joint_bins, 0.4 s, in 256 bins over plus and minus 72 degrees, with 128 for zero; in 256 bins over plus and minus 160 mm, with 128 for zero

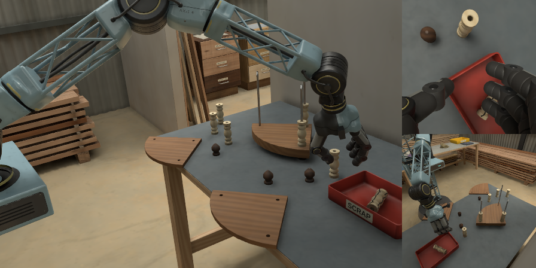R joints 11 57 -28 69 52 52 -18, 906 -342 136, 35 12 -93, 75 -63 20, 42, tips 0 -33 176, 30 31 178, 0 32 178, -30 31 178. Torso joints 474. Base. Camera 32 -1014 684, 49 78 -39, 82 -57 -10

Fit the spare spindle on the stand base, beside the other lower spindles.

110 121 127 141 114 116 102 70 128 128 128 128 128 128 128 128 128 128 128 128 128 128 128 128
